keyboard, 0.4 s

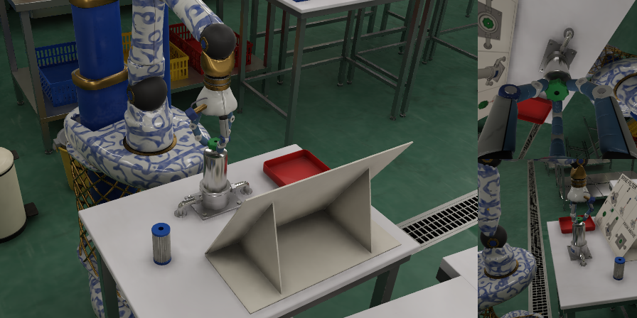R -25 705 1102, 0 100 1, -41 -1 91, 31, tips 0 -24 146, 20 12 145, -20 12 146. Camera 887, 2 56 83, 100 -4 0

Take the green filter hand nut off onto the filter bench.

> r1 q1 x15 thumb 0 -5 3 index 8 2 5 middle -6 3 5
